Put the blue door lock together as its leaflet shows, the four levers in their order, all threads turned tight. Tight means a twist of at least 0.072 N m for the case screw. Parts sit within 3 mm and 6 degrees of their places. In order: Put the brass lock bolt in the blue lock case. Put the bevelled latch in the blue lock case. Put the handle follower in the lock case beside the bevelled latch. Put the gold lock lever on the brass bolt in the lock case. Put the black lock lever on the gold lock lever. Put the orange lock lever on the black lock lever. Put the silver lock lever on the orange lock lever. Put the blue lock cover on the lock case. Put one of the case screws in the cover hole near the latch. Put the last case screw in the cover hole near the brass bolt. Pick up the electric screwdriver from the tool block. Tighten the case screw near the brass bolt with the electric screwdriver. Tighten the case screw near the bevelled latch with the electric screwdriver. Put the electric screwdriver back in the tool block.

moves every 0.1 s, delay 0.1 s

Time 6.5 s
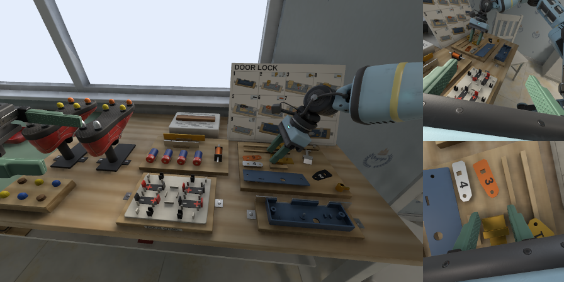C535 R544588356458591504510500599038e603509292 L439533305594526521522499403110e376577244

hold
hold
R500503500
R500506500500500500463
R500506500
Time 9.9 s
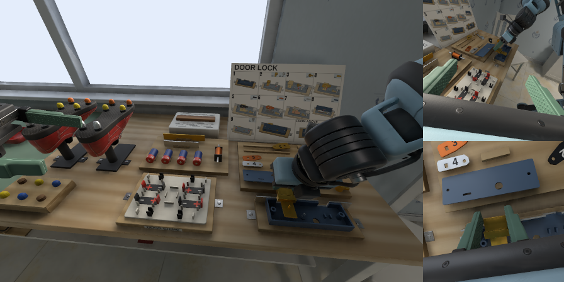C535 R541581319503590543600500493035e596483276 L439533305594526521522499403110e376577244

hold
R501503500500499499500e504506503
R501505500500498499500e508510505
R501506500e508511506
R501505500e507510506
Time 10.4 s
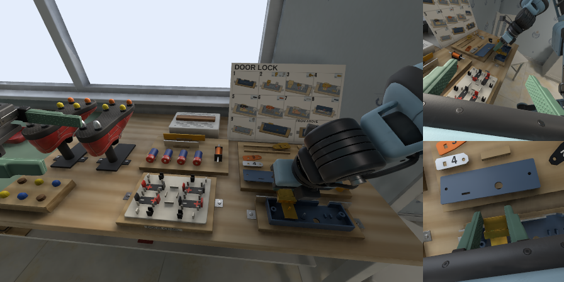C535 R541582319503590543600499495035e598485277 L439533305594526521522499403110e376577244

R500505499e506510506
R500505499e505510505
R500505500e505510505
R500505500e505510506
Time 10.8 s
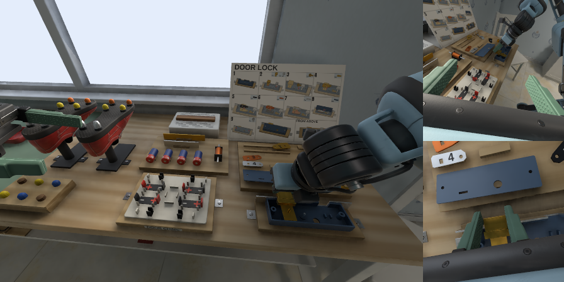C535 R542585319503590543600499495035e600489280 L439532305594526521522499403110e376577244

R500505500e505510506
R500506500e505510505
R500506500e504510505
R500504500e504508504
